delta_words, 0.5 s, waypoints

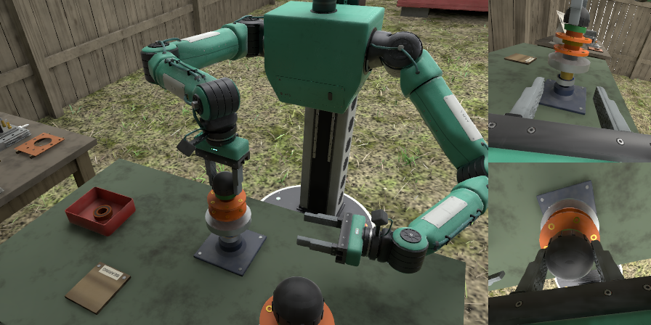R -64 508 653, 1 100 0, -85 1 53, 56. L 112 592 589, -94 0 33, 33 0 94, 66. Base. Camera 715, -2 57 82, 100 4 0

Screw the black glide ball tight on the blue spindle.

R right 0 tipaway 1 cw 64 close 10 L right 0 B500500500
